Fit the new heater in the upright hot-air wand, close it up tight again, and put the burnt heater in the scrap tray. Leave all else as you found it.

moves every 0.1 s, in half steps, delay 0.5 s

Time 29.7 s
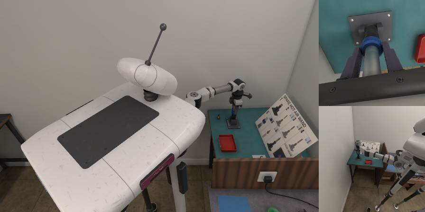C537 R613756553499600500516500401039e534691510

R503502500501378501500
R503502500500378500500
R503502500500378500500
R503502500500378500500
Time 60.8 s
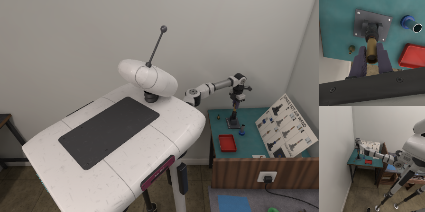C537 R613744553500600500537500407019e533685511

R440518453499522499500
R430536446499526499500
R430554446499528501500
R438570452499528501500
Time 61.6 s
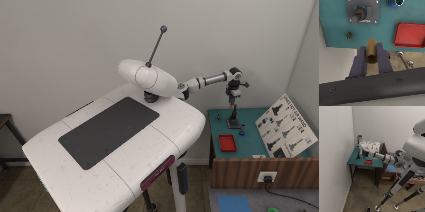C537 R598732541500600501518501402019e509678517

R499608499500508500500
R499602499500508500500
R500580500501508499500
R500554500501506499500
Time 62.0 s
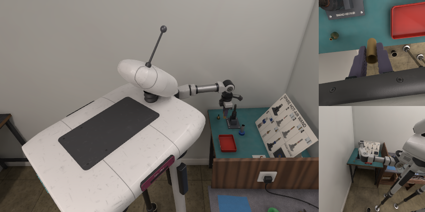C537 R590751534500600500502500400019e501688518

R500526500
hold
hold
R500504500500500500529
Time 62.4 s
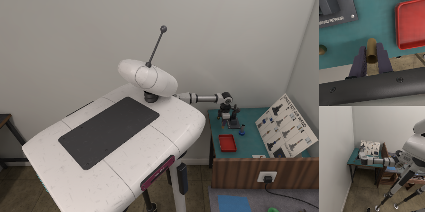C537 R590771534499600499496499400019e502697518

hold
hold
hold
hold
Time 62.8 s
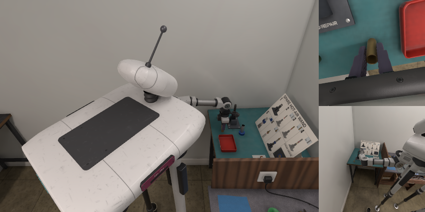C537 R590778534500600500494500400019e503700517

hold
R500492500
R499468501500496500500e493490502
R499438501500492500500e489476503
R500412503500488500500
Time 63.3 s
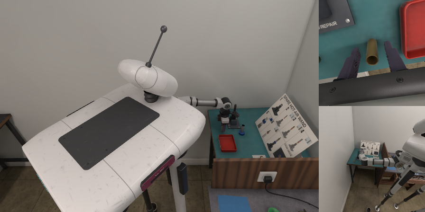C537 R590779534500600500494500400048e503700517

R501398501500486500500
R501394501500486500500
R504396504500486500500
R514404511499484501500
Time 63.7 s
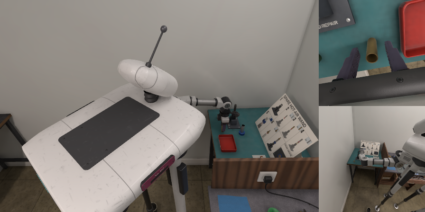C537 R589774534500600500495500400048e502698518

R529416519499482501500
R546436533500482500500
R559454545500482500500
R566472550500482500500
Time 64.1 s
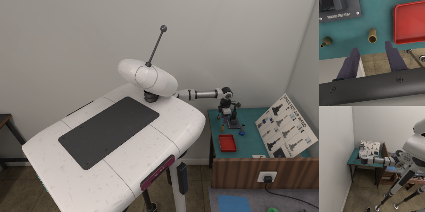C537 R590753534501600500505500400048e501686518

R568486551501484501500
R560506547501486501500
R549526539501486499500
R530548526501488499500
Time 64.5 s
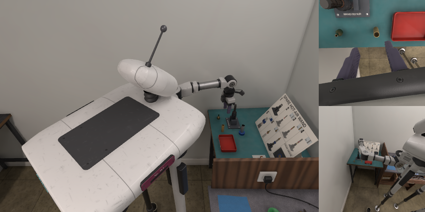C537 R595737538500600500517500401048e507680518

R516560515503490500500
R507560507503494500500
R503546503501496499500
R500524500
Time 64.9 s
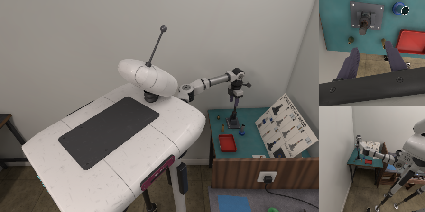C537 R609734549499600499528499404048e526679513

R499508499
hold
hold
R501500501500500500460
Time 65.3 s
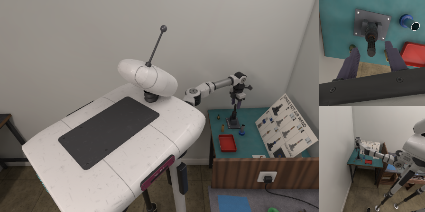C537 R613745553500600500535500406048e533685511

R500500500500500500460
R500500500500500500460
R500500500500500500460
R500500500500500500472
